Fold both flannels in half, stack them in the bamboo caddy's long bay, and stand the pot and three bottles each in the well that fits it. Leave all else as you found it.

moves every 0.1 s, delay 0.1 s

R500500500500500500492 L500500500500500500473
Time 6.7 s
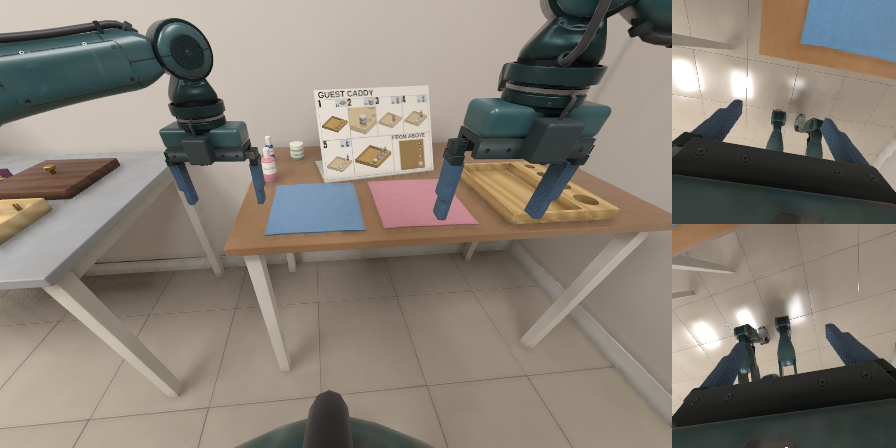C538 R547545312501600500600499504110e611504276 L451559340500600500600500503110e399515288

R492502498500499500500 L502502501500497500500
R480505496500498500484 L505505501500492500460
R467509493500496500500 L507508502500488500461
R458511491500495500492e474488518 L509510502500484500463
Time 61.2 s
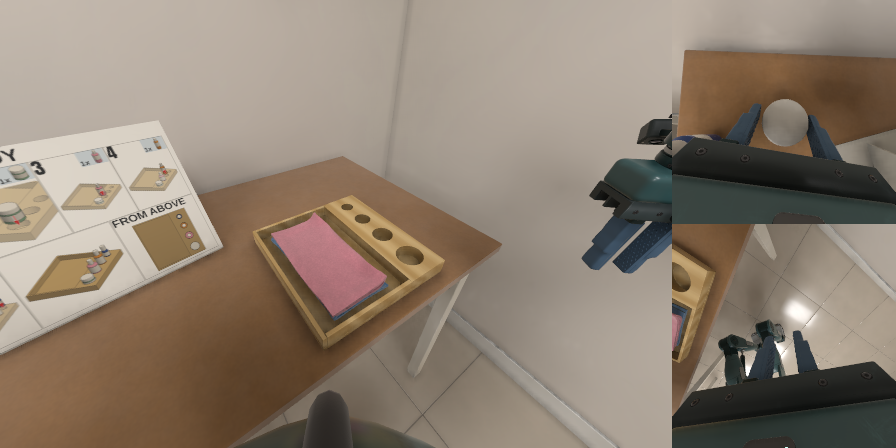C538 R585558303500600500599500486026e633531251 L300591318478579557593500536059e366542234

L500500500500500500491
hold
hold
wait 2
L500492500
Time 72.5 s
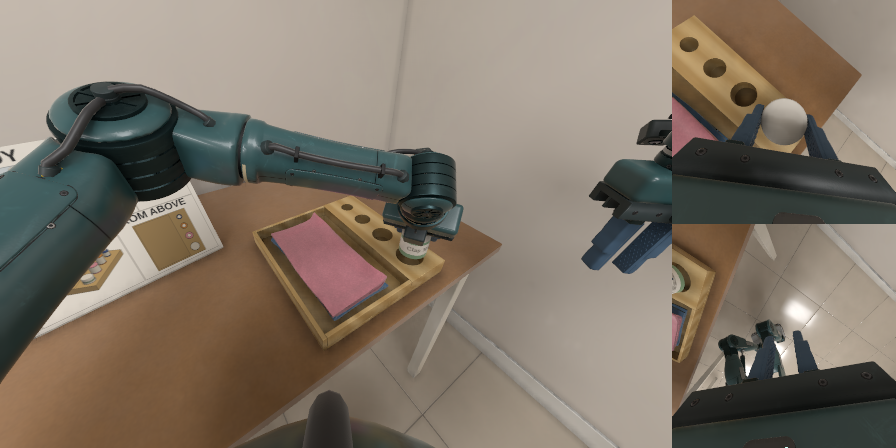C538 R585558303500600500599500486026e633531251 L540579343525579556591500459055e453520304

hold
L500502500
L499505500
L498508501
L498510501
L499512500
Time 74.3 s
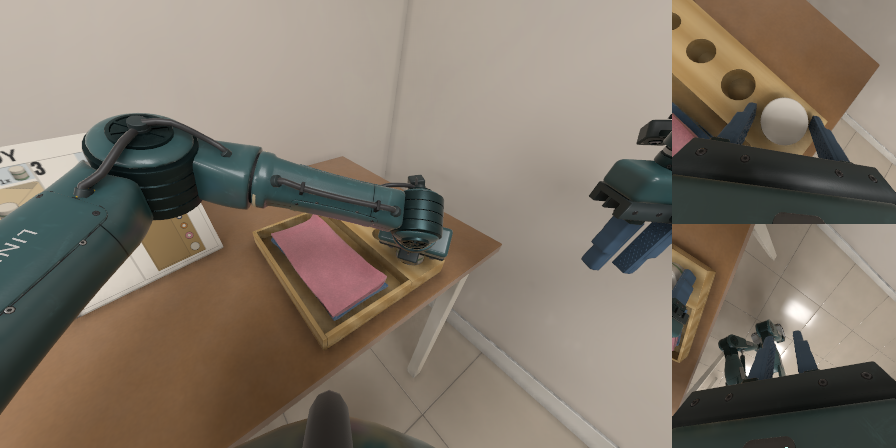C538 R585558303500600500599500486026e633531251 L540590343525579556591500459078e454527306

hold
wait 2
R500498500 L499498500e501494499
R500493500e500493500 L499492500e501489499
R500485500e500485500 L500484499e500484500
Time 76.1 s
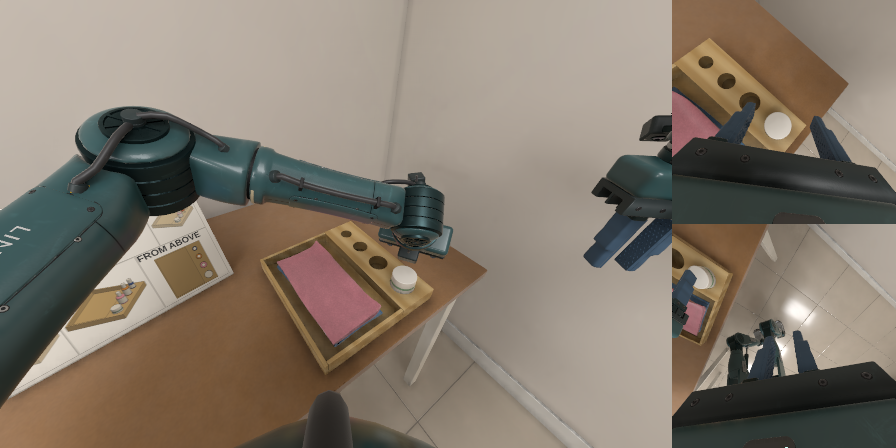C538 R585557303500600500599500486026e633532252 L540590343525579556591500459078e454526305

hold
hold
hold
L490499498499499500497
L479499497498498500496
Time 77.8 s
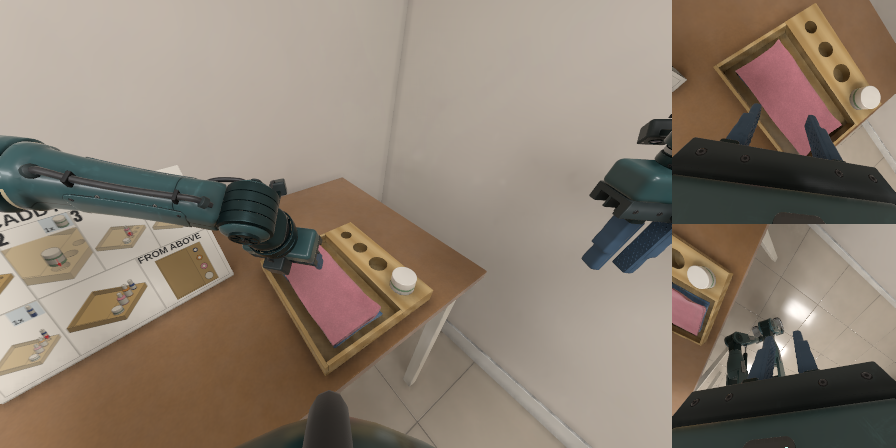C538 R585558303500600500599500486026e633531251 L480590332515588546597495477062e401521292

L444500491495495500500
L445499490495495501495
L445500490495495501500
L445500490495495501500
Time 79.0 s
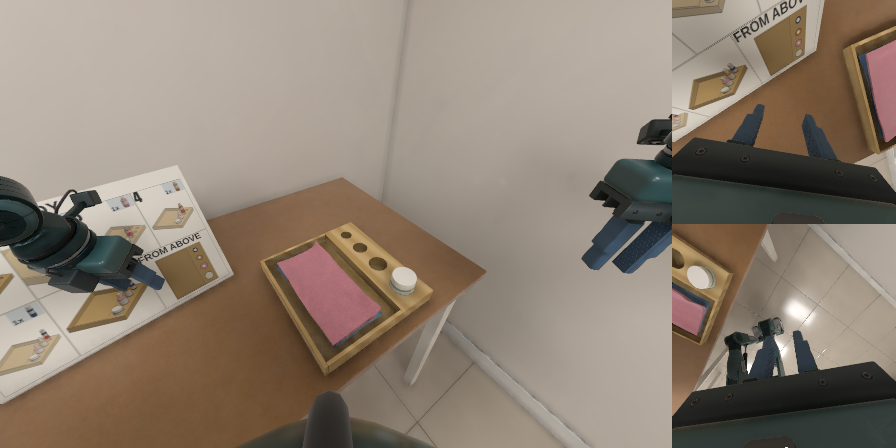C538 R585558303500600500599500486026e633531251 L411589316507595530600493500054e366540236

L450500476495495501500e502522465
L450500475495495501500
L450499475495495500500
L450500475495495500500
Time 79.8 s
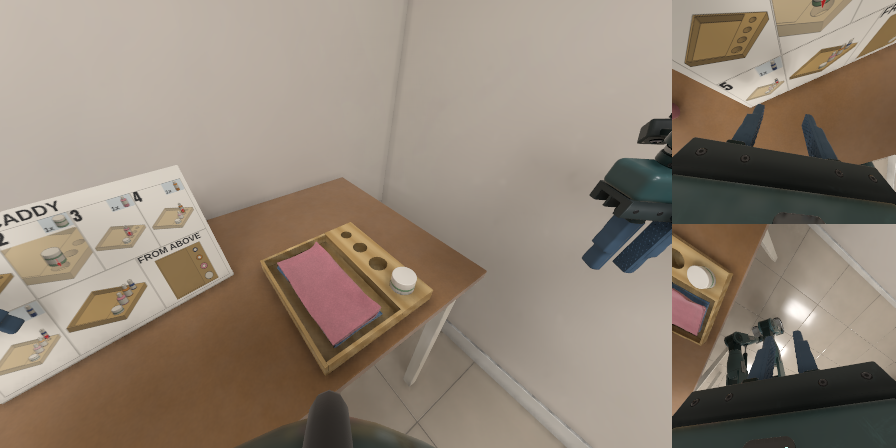C538 R585557303500600500599500486026e633531251 L368589294503598518599494515054e369555212

L449499475495495501500e502503494
L450499475495495501500
L450499476495495502500
L449499476495495502500
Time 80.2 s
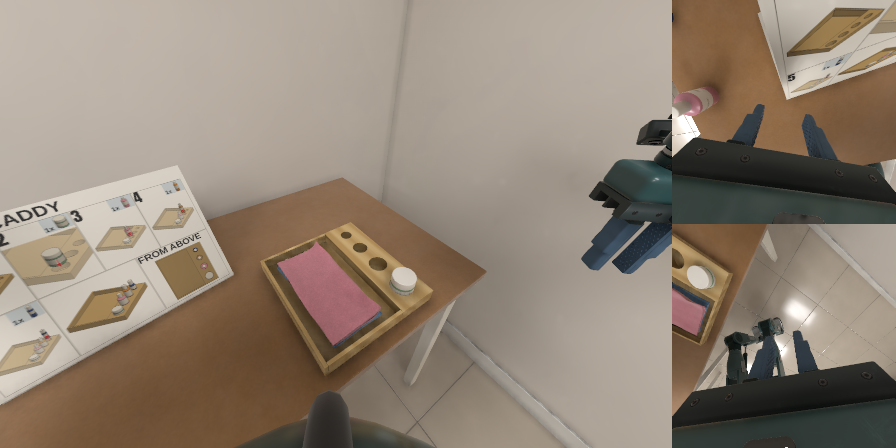C538 R585558303500600500599500486026e633531251 L348588283502599512597495522054e370556209

L450498476496495501500
L450498476496495501500e496494511
L453499477495495501500
L456499480495495501500
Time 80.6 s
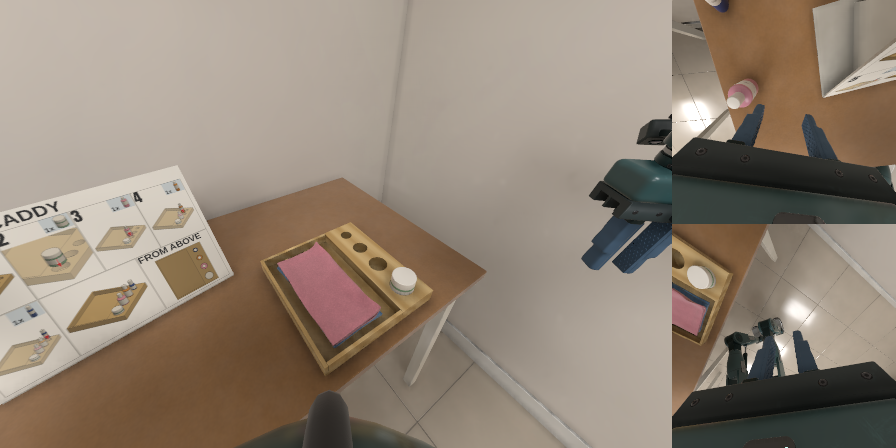C538 R585558303500600500599500486026e633531251 L326588272501600506595497530054e369553211

L465498485497496502500
L475498489498498502500
L487499495
hold
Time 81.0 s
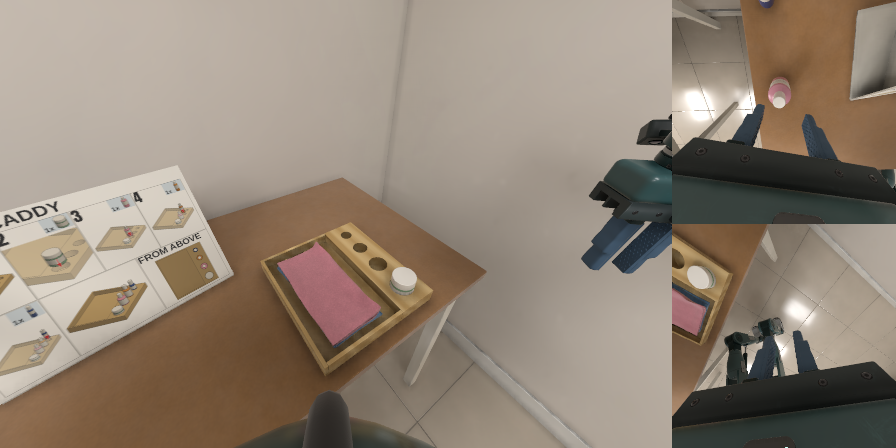C538 R585558303500600500599500486026e633531251 L312588264501600501594499535054e367549216

L499499501
hold
L500501500499499500497
L500509500
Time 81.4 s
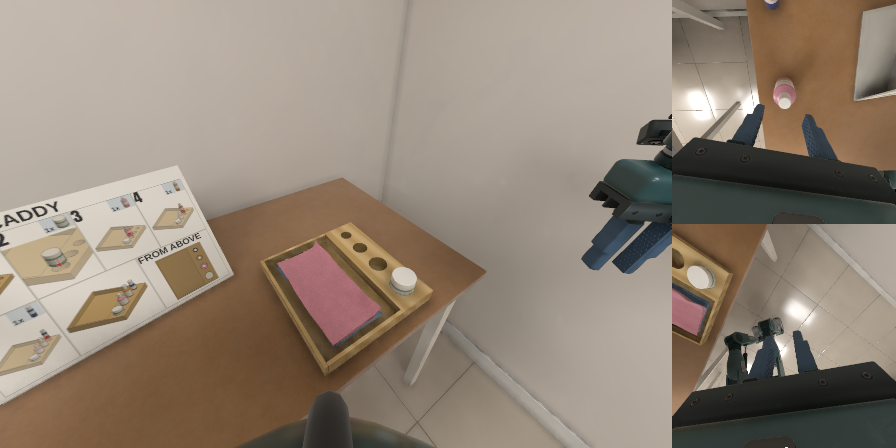C538 R585558303500600500599500486026e633531251 L310588264500600500594500535054e367549217

L500517501500500500500
L500525501
L501529501500500500497
L501527500
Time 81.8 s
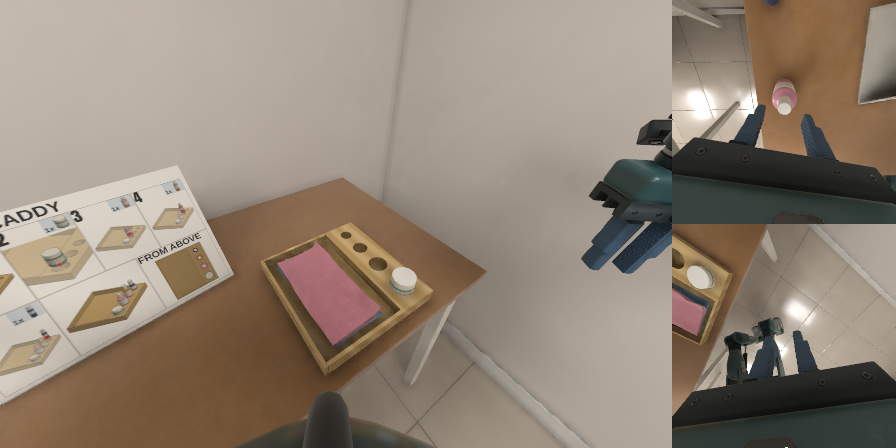C538 R585558303500600500599500486026e633531251 L311594264500600500594500535051e367549216

L500521500
L500512500
Le501506500
hold
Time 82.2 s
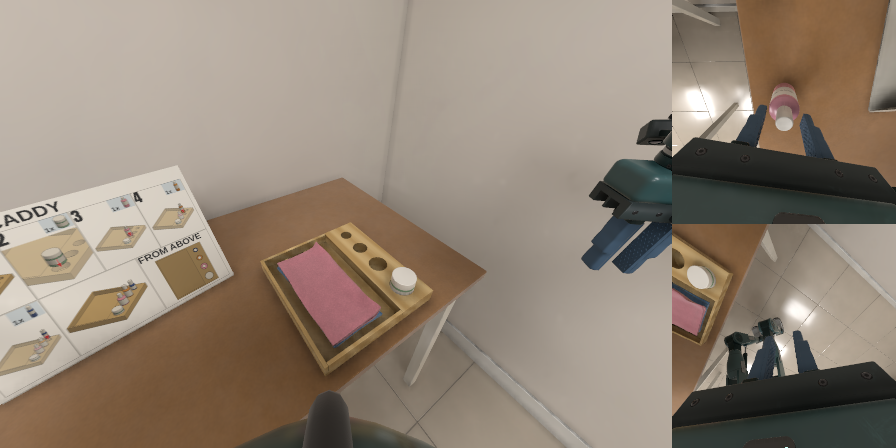C538 R585558303500600500599500486026e633531251 L311603264500600499594500535048e367550216

L500499500501500500491
hold
hold
L500500501500500500491
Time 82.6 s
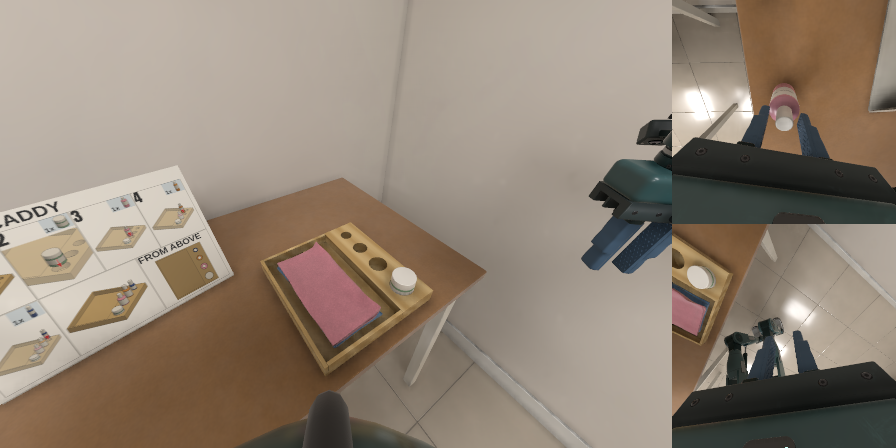C538 R585558303500600500599500486026e633531251 L311603264500600500594500535039e368552215

hold
L500500500500500500491
hold
L500500500500500500491
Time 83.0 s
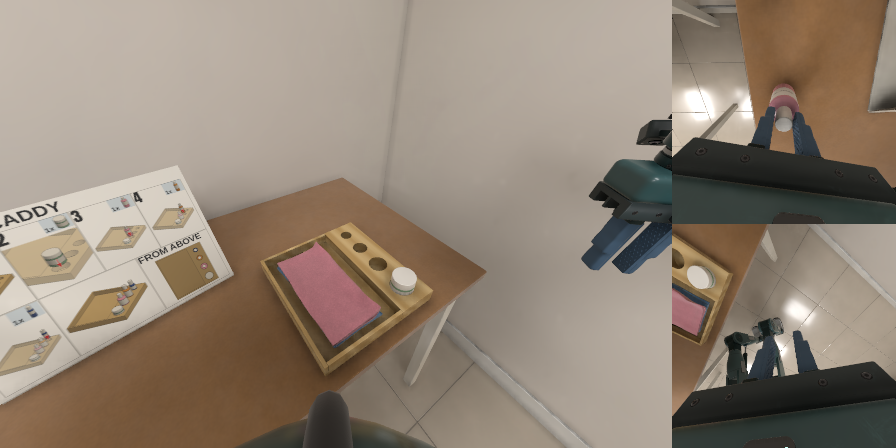C538 R585558303500600500599500486026e633531251 L311603265500600500594500535022e368552215

hold
hold
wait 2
L500492500
L501484500
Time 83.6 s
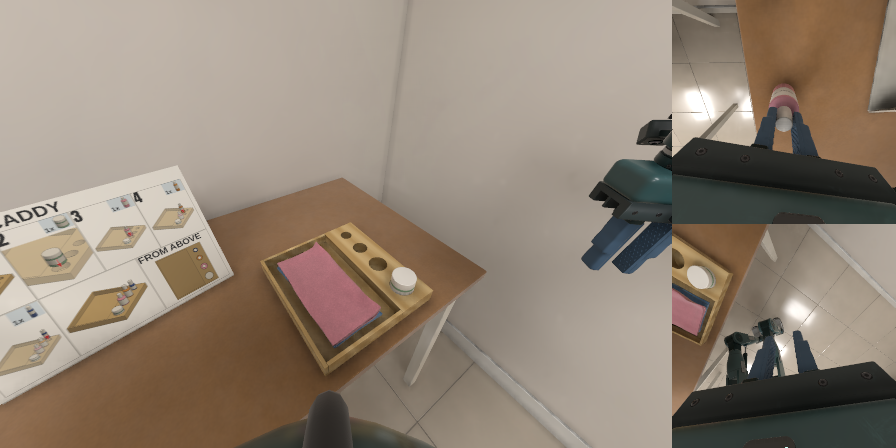C538 R585558303500600500599500486026e633531251 L311603265500600500594500535021e368552215

L507478502
L515477503
L527481505
L537486507
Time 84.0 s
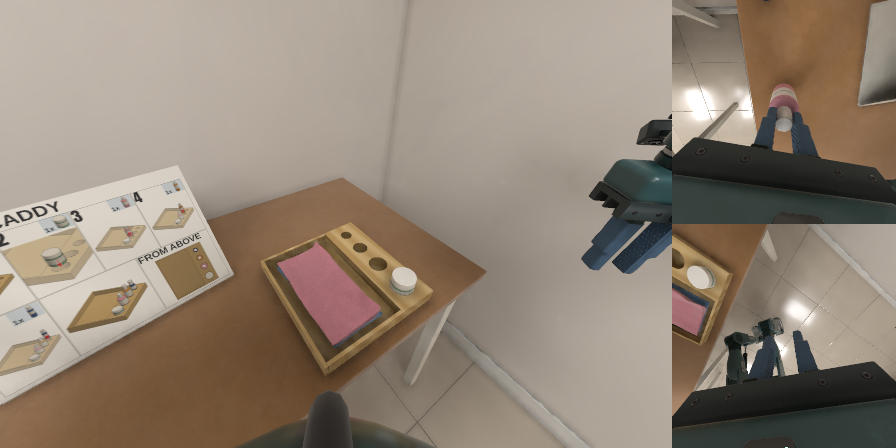C538 R585558303500600500599500486026e633531251 L314595265500600500594500535021e368552214

L545492509500500500500
L550496511e505498481
L552498511e504492483
L553498511e503492488
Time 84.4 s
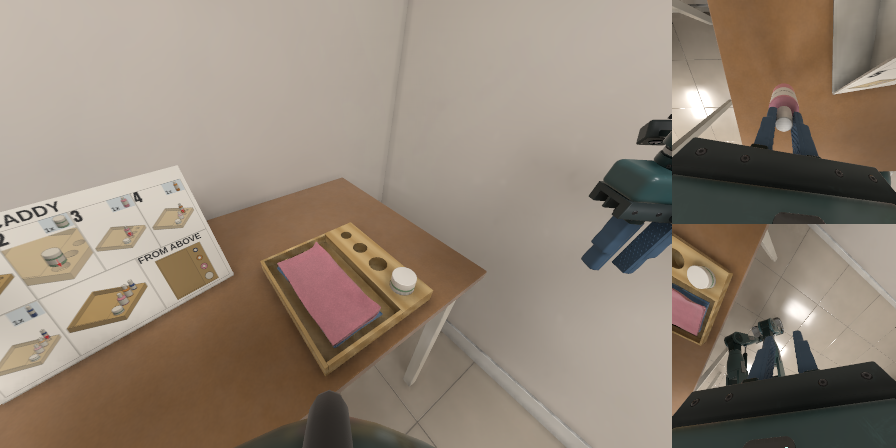C538 R585558303500600500599500486026e633531251 L332591269499600500594501535021e370553206

L554498511e502493492
L554499511e501496496
L554499511e500499500
L553498512e498499505
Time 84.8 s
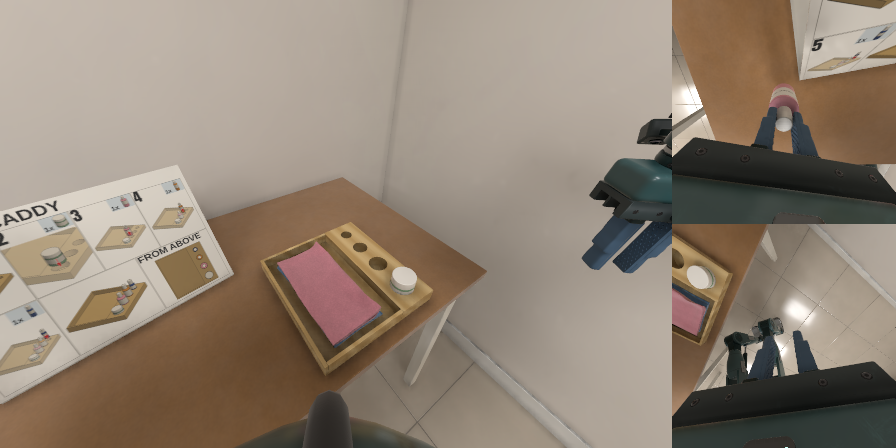C538 R585557303500600500599500486026e633531251 L354590274499600500594501535021e371550202

L553498512e496497511
L553498514e494496515
L552499517e493495524
L550499521
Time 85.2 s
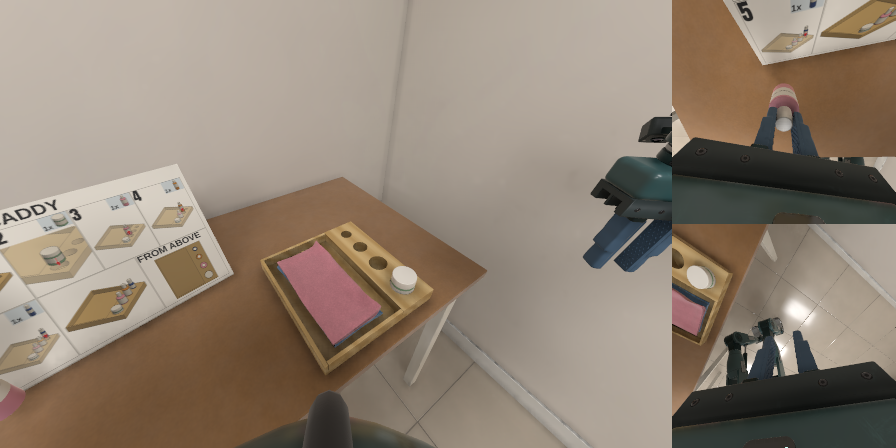C538 R585557303500600500599500486026e633531252 L377589279499600500594501535021e370549206

L547498526
L545499529
L544498532
L544498534500500500500
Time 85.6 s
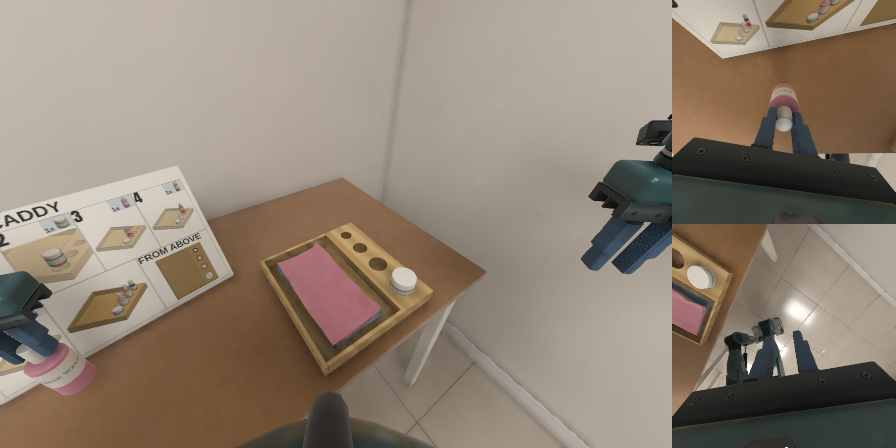C538 R585558303500600500599500486026e633531251 L397590290500600500594500535021e366545221

L543498534
L543498534
L543498534
L543498533e518485553
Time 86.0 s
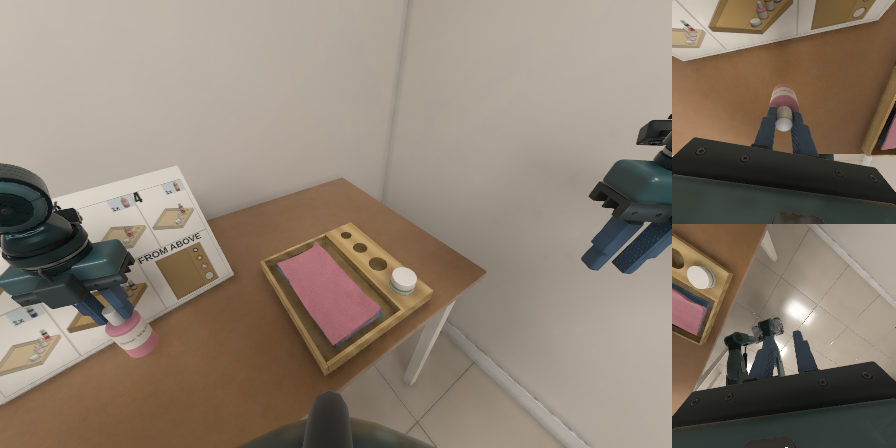C538 R585558303500600500599500486026e633531251 L415589304499600499593501535021e367538246

L543497534e523485552
L542497533e527487549
L540498531
L536498528
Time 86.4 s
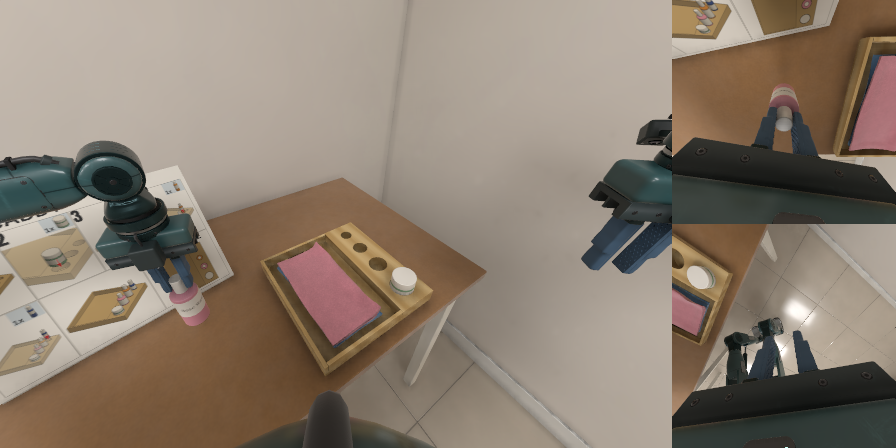C538 R585558303500600500599500486026e633531251 L433588318500600499593501535021e377532269

L529498522
L520499516
L511499509
hold
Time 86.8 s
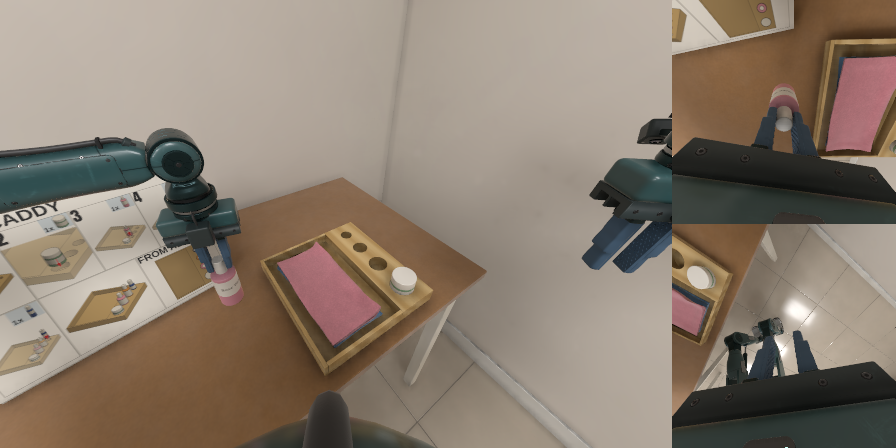C538 R585557303500600500599500486026e633531251 L445588328500600499593501535021e386530282

hold
hold
hold
B500500499
B499502492
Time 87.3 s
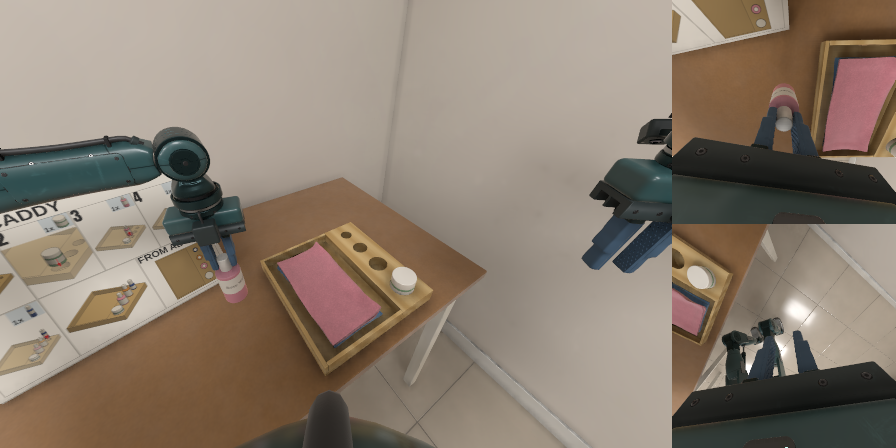C538 R585557303500600500599500486026e633531251 L446588329500600500594500535021e387530282

B498504480
B496507465
B494510451
B493513440
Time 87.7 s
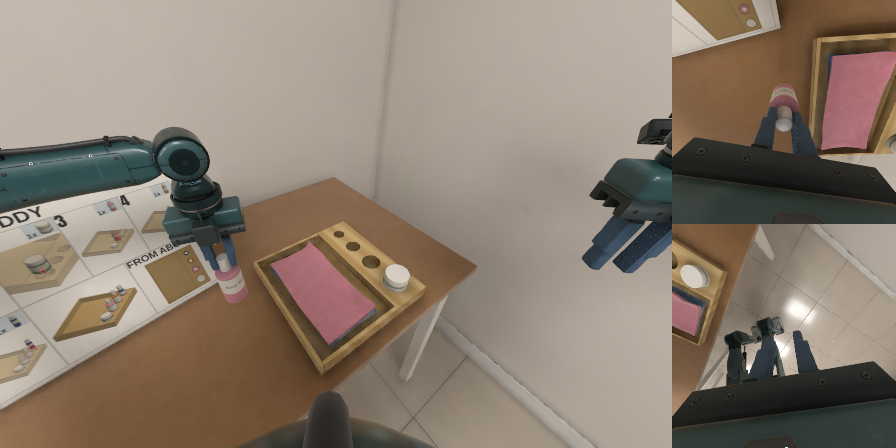C538 R585557303500600500599500486026e633531251 L446588329500600500594500535021e387530282

B492514432
B492515427
B492515425
B492515427
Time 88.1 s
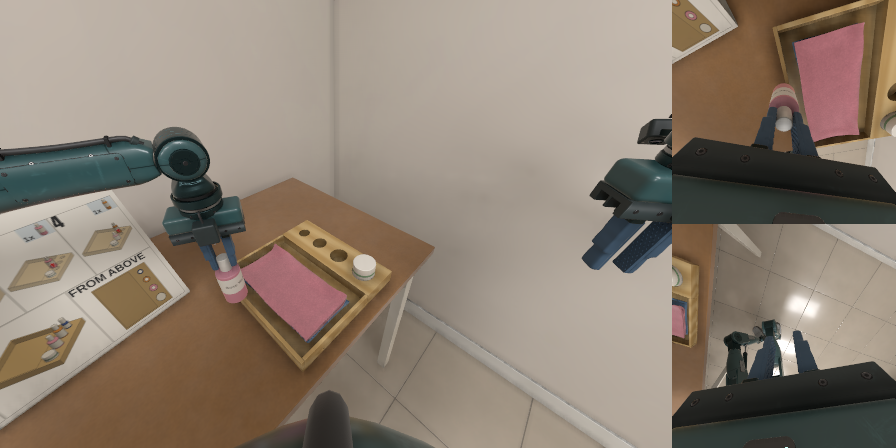C538 R585557303500600500599500486026e633531251 L446588329500600500594500535021e387530282

B493514432
B494512441
B495510452
B496507463
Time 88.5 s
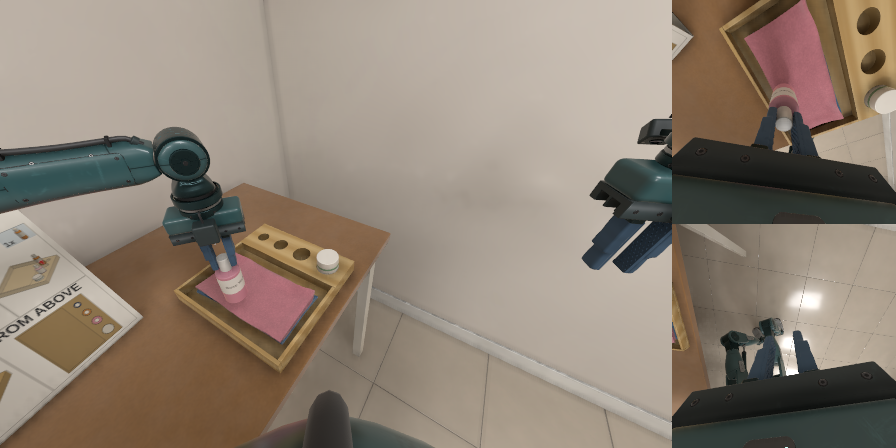C538 R585557303500600501599500486026e633531251 L446588329500600500594500535021e387530283

B497504477
hold
hold
hold
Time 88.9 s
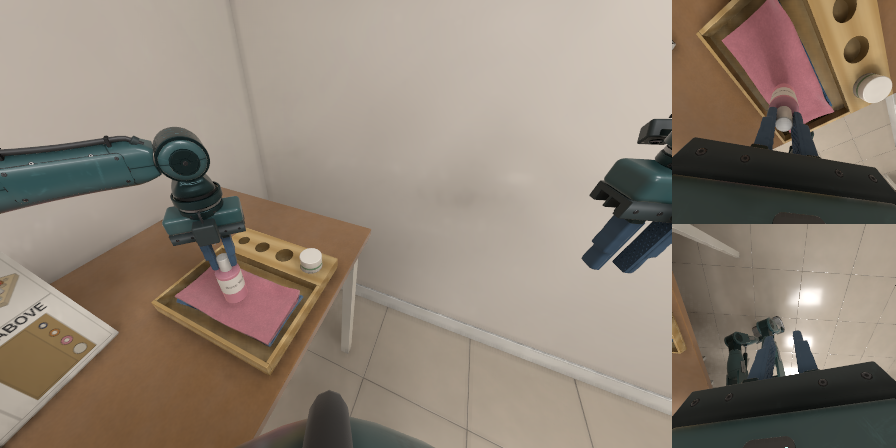C538 R585557303500600500599500486026e633531251 L446588329500600500594500535021e387530283

hold
hold
L504500507
L509500516
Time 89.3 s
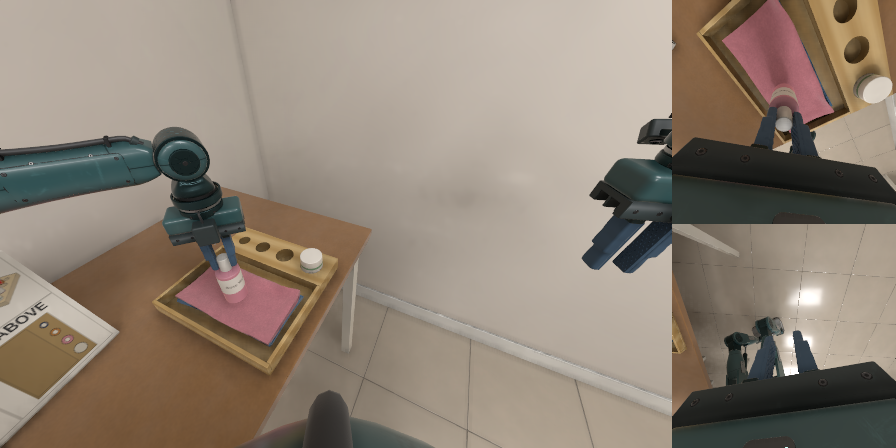C538 R585557303500600500599500486026e633531251 L446588329500600500594500535021e387530282

L514500525
L517499532
L520500538
L523500541
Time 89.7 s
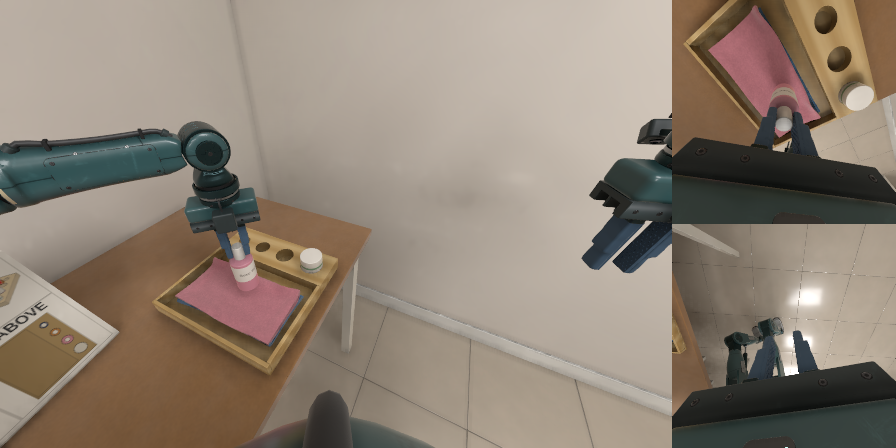C538 R585557303500600500599500486026e633531251 L451588339500600499594500535021e395530290

L524501543e541499524
L523501542501501500500
L520502536
L516504529
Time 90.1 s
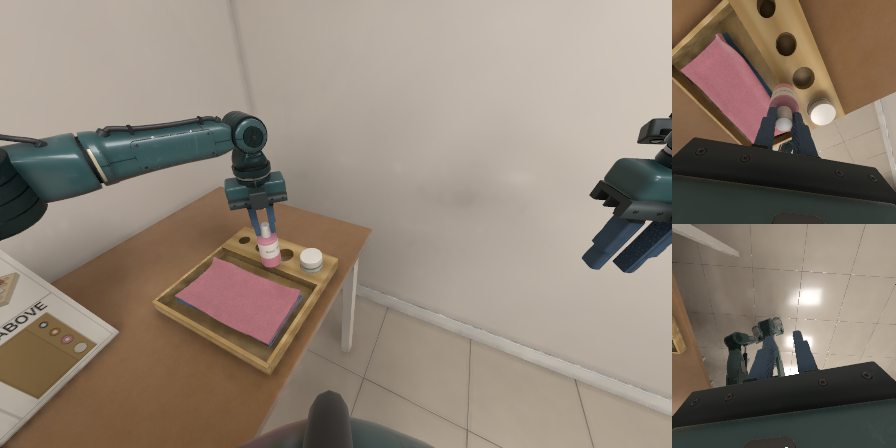C538 R585557303500600500599500486026e633531251 L461588356500600499594501535021e411531300

L511505520
L506504512
L502503506
hold
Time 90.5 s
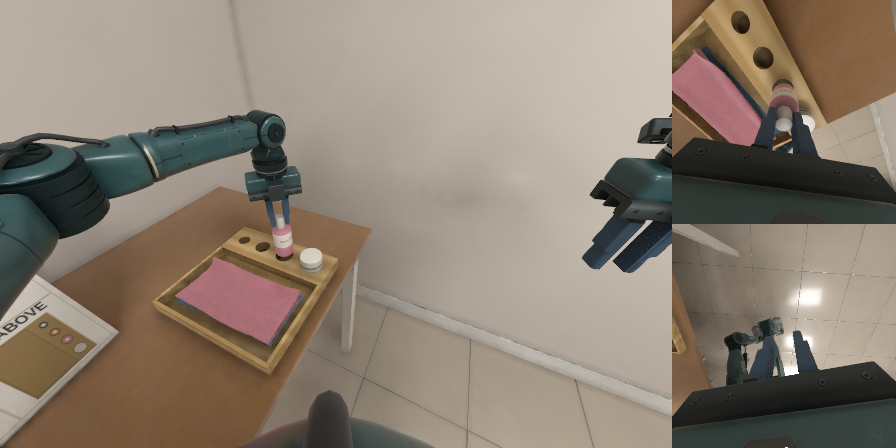C538 R585557303500600500599500486026e633531251 L466591366500600500594500535021e422533304

hold
hold
L499501500
L498503499
L497507499
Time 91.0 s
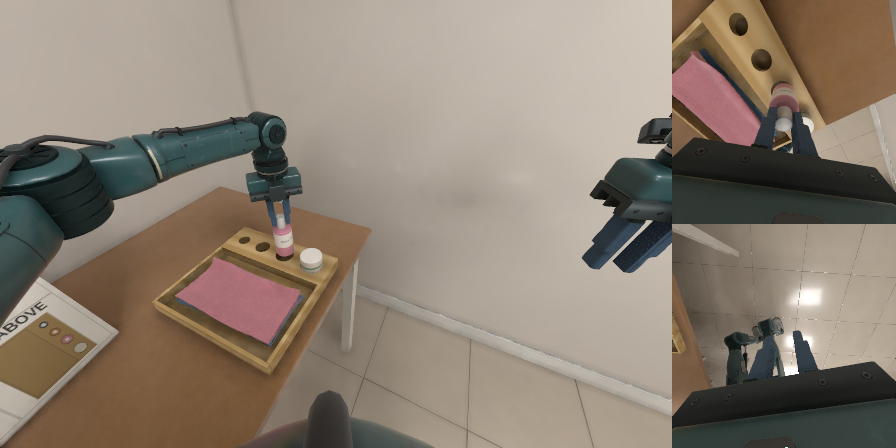C538 R585557303500600500599500486026e633531251 L466591366500600500594500535021e423534305

L497509499
L498512499
L500513500
L500514500
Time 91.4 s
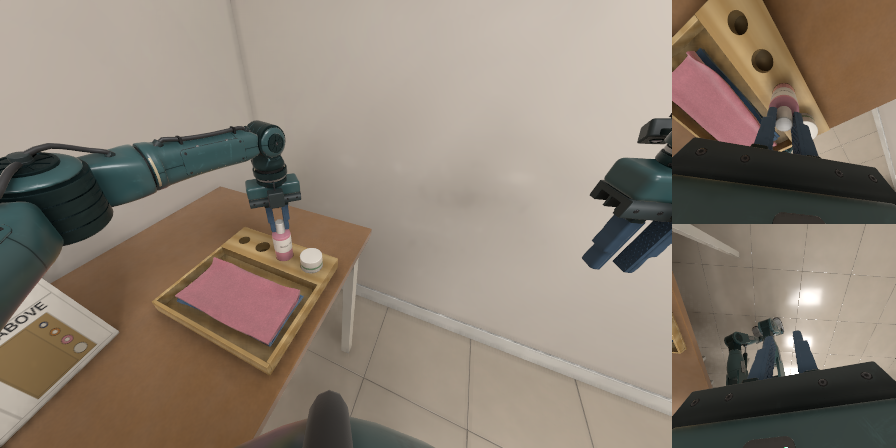C538 R585557303500600500599500486026e633531251 L465596366500600500594500535021e422536304

L500514500
L500512500
L500508500
L500503500
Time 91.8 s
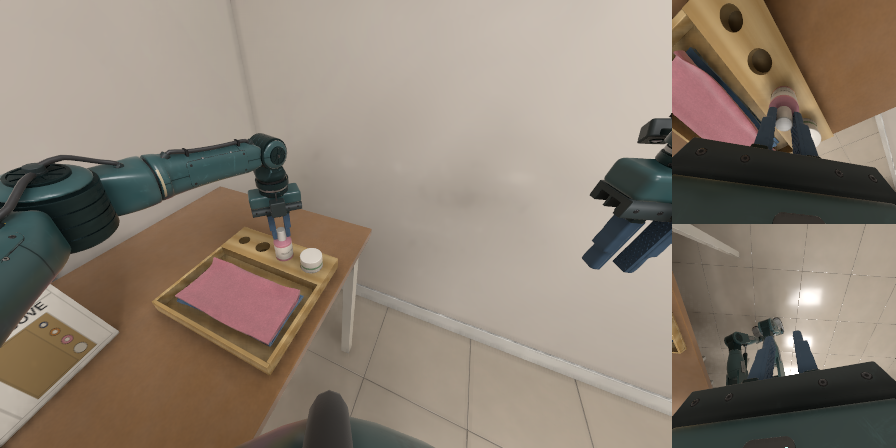C538 R585557303500600500599500486026e633531251 L465601366500600500594500535021e422539305

hold
hold
L500503500500500500523
hold
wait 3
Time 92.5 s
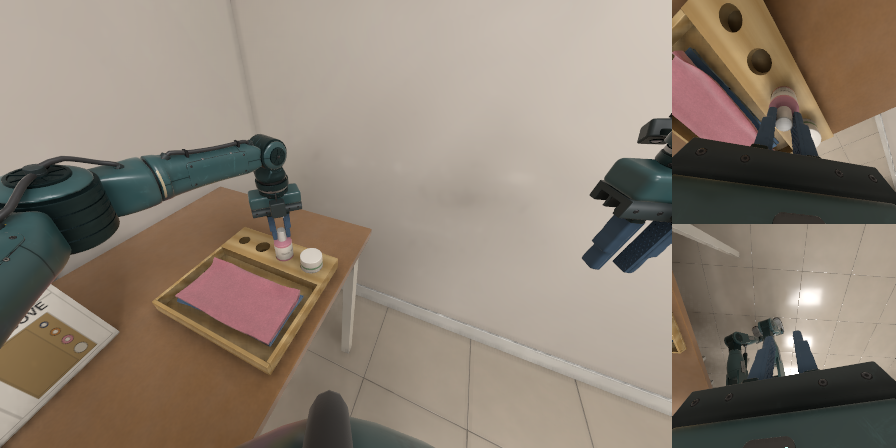C538 R585557303500600500599500486026e633531252 L465601366500600500594500535021e422539305

hold
hold
hold
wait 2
L500492500
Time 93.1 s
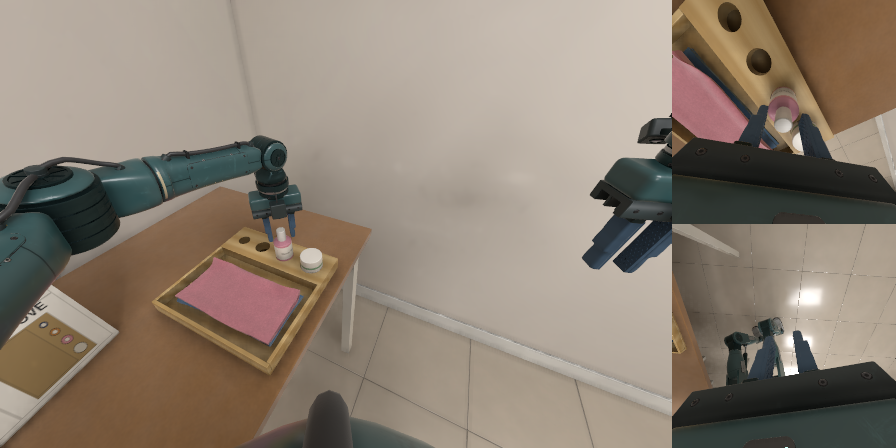C538 R585557303500600500599500486026e633531251 L465602366500600500594500535044e422540305

L499483500500500500503
L493476499501501500500e493483497
L485473498501501500503e487482495
L474475497502502500500
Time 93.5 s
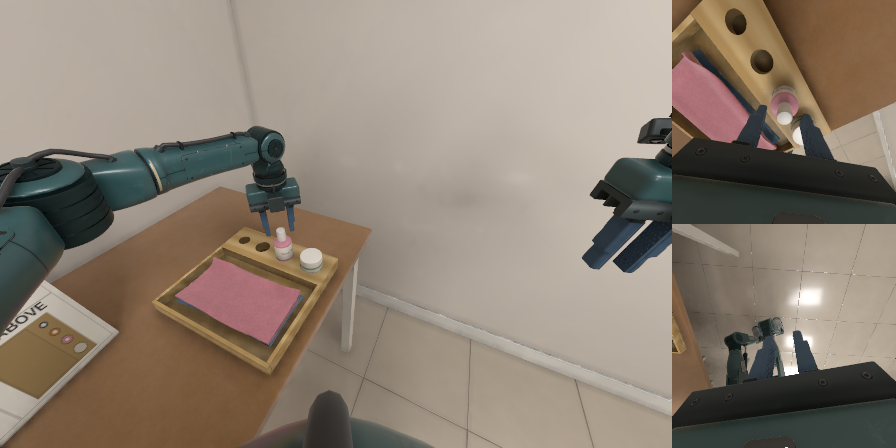C538 R585557303500600500599500486026e633531251 L464596366500600501594500534047e420536304

L463480496503504501500
L453485495504505501500
L448488495504505501505
L446489495505505501500e462496477
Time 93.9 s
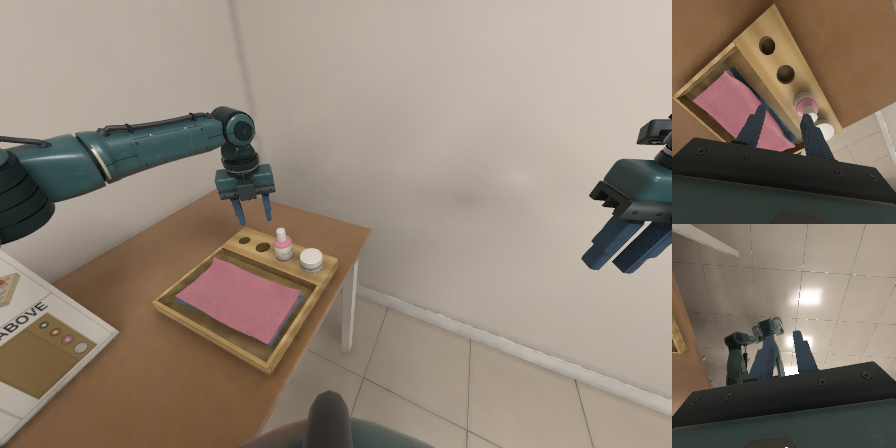C538 R585558303500600500599500486026e633531251 L449587364499600505596499529049e408532298

L446489494505505501500e464496475
L446489493504505501500e467495473
L446489493503504501500
L447489493503504501500
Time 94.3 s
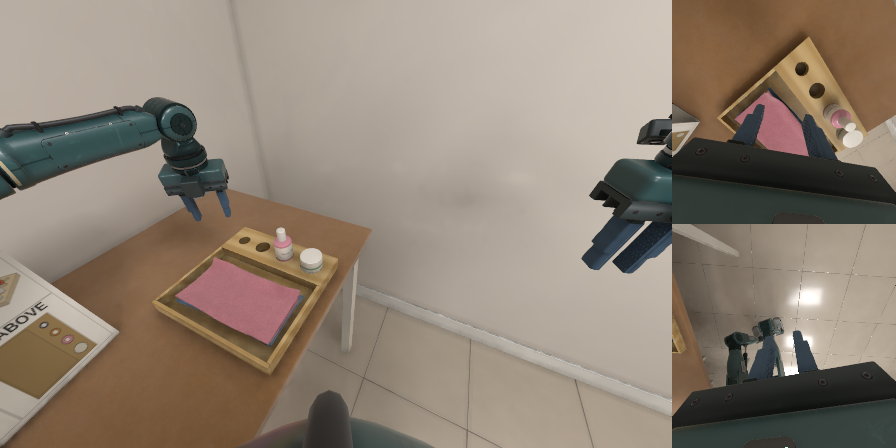C538 R585558303500600500599500486026e633531251 L426583361498599512598499522054e392530288

L447488492503503501500
L447487491502502501500
L448486491502502501500
L448486491502502501500e485498478
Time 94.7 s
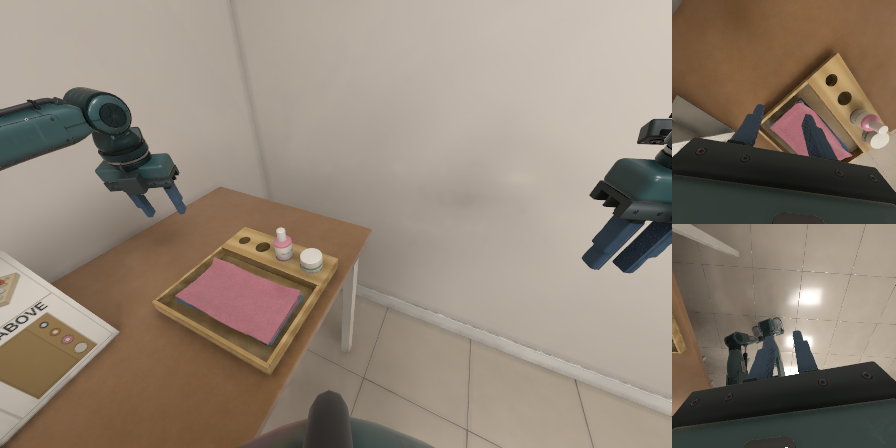C538 R585557303500600500599500486026e633531251 L403577358498599517598499518054e382530277

L447487490501502501500e488497481
L447487490501502500500e490499483
L447487491502502500500e492499486
L447487491502502501500
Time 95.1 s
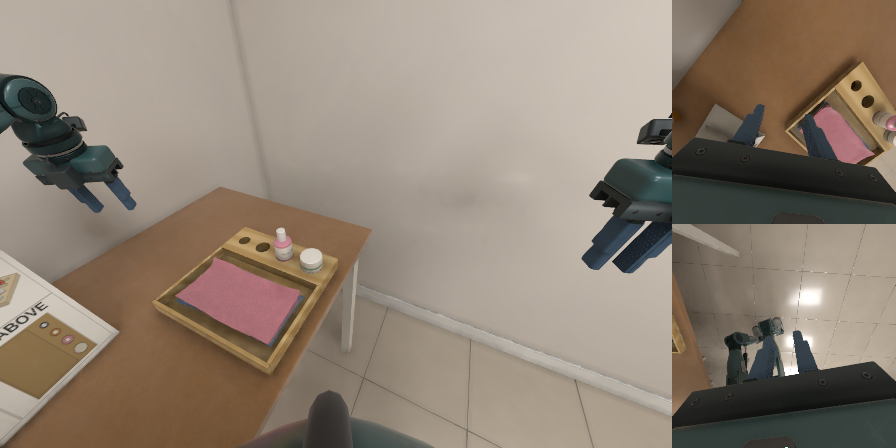C538 R585558303500600500599500486026e633531251 L381572353498598519599499514054e377530269

L448487491502502501500
L449487491
L448487490502501501500
L451490487502502501500
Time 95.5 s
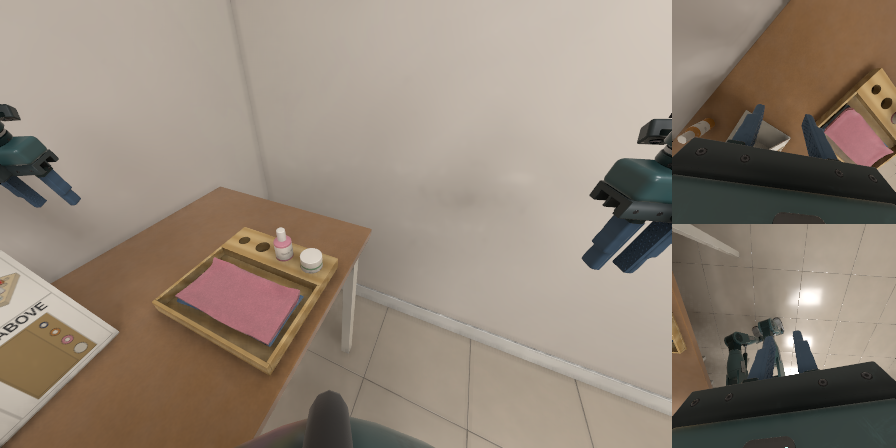C538 R585557303500600500599500486026e633531251 L358566349498598522599499512054e375529266

L455495483
L460501478
L465507474501500501500
L468511469
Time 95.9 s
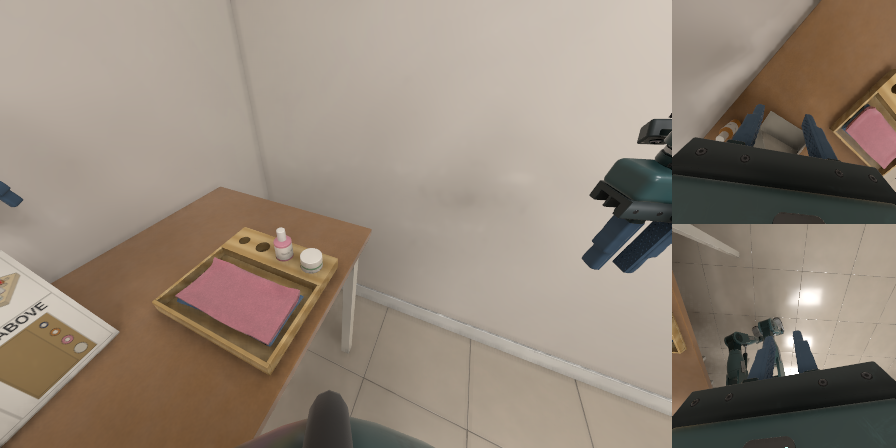C538 R585557303500600500599500486026e633531251 L339563342498597524600499510054e375529265

L471513468
L473514468
L474515468e491505478
L476516469
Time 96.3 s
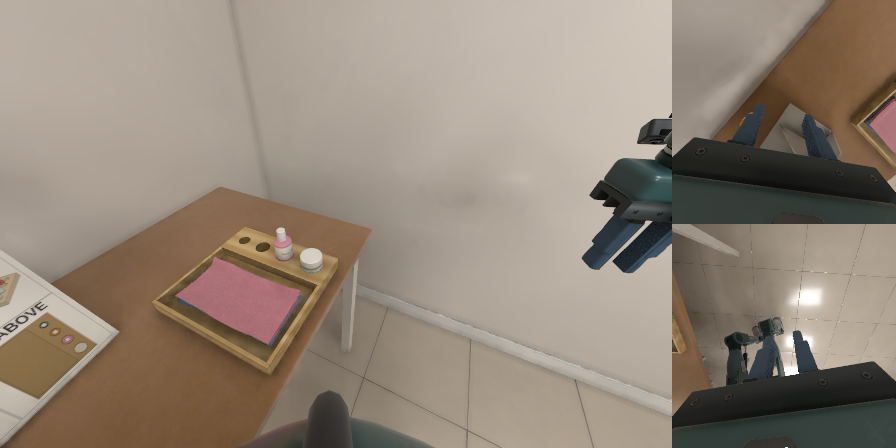C538 R585557303500600500599500486026e633531251 L326569328498597525600500510054e370533255

L479518472
L482521474
L485521477
L487520479
